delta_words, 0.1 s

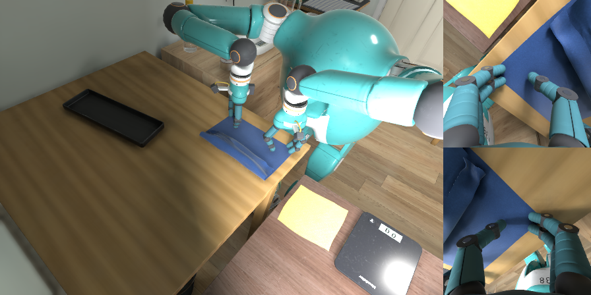R 80 605 695, 0 100 1, -5 -1 100, 36, tips 0 -27 145, 12 27 146, -12 26 146. L 215 606 575, 0 100 -1, -100 0 -7, 36, tips 0 27 145, 12 -27 146, -12 -26 146. Base. Camera 622, 4 73 68, 100 -6 0

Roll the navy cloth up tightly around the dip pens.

R left 1 down 6 tipaway 1 open 1t500499501i500500500m500500500 L down 6 tipaway 0 open 1t500501501i500500501m500499501 B500500500
